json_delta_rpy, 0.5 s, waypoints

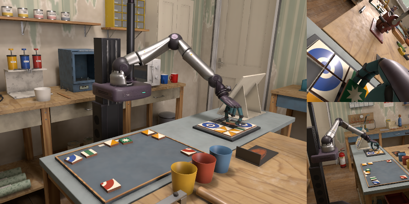R 629 298 909, 11 -14 -98, 99 -1 12, 43, tips 16 17 125, 24 75 125, 6 75 125, -10 43 56, -22 42 51. Base. Camera 1239 -850 1311, -71 66 -24, 68 73 3

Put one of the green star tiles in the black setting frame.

{"arm": {"position": {"x": 0.1, "y": -2.8, "z": -8.0}, "rotation": {"roll": 0.2, "pitch": 0.0, "yaw": 0.0}, "grip": 0.29, "thumb": {"thumb_x": -0.9, "thumb_y": 12.0, "thumb_z": -2.0}, "index": {"index_x": -0.1, "index_y": -5.5, "index_z": -0.8}, "middle": {"middle_x": -0.3, "middle_y": -6.3, "middle_z": -1.6}, "ring": {"ring_x": -0.2, "ring_y": 0.2, "ring_z": -0.2}, "little": {"little_x": 0.4, "little_y": 0.0, "little_z": -0.1}}, "base": {"forward": -0.2, "left": 0.3, "turn_left": 0.0}}
